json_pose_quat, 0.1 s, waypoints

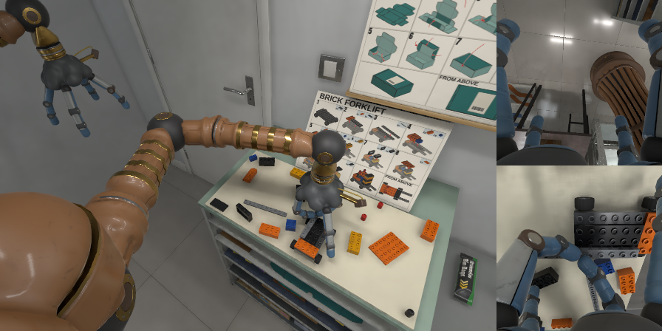R 301 -717 59, -1 0 -100, 15 99 0, 2, tips 0 -11 163, 127 0 172, 0 11 163, -121 0 174. L 745 -120 335, 0 0 -100, 0 -100 0, 195, tips 0 110 179, 110 0 179, 0 -110 179, -110 0 179. Base. Camera -73 -448 748, 69 -14 -71, -29 -95 -9
{"right": {"position": [0.301, -0.717, 0.059], "rotation": [0.007, -0.075, -0.997, 0.000], "gripper": 0.002, "thumb": [0.000, -0.011, 0.163], "index": [0.127, 0.000, 0.172], "middle": [0.000, 0.011, 0.163], "ring": [-0.121, 0.000, 0.174]}, "left": {"position": [0.745, -0.120, 0.335], "rotation": [0.001, -1.000, 0.000, 0.001], "gripper": 0.195, "thumb": [0.000, 0.110, 0.179], "index": [0.110, 0.000, 0.179], "middle": [0.000, -0.110, 0.179], "ring": [-0.110, 0.000, 0.179]}, "base": [0.000, 0.000, 0.000]}

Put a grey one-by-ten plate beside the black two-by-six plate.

{"right": {"position": [0.299, -0.717, 0.055], "gripper": 0.000, "thumb": [0.000, -0.008, 0.160], "middle": [0.000, 0.004, 0.159]}, "left": {"rotation": [0.000, -1.000, 0.000, 0.001]}, "base": [0.000, 0.000, 0.001]}
